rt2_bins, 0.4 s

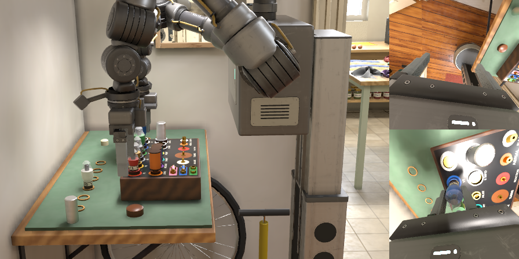R 420 -282 154, 1 0 -100, -100 1 -1, 36. L 388 358 273, 0 0 -100, 0 -100 0, 110. Base. Camera 247 1381 644, 0 -96 -29, -100 1 -2

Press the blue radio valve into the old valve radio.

0 128 129 118 128 128 128 196 128 128 128 128 128 128 0 128 128 128
